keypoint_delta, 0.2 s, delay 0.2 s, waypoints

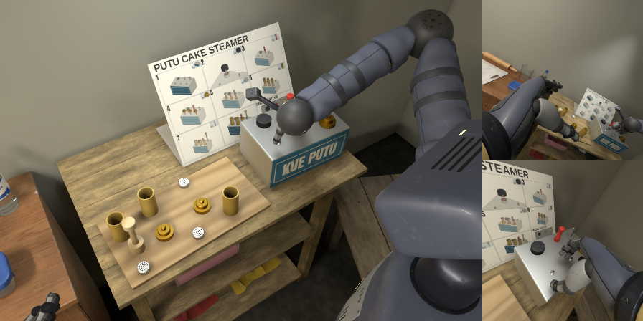R 118 686 714, -18 96 23, 49 -11 87, 57, tips 15 11 124, 24 83 125, 6 83 126, -10 40 66, -22 39 59. L -161 459 147, 37 32 87, 89 15 -43, 96, tips 15 12 123, 21 -106 124, 4 -106 125, -13 -107 122, -28 -104 102. Camera 859, 1 75 66, 100 -2 0

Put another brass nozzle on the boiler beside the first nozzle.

R458509474512503492471499498t500500500i499500500m501499500r500501499l500500499 L500500500
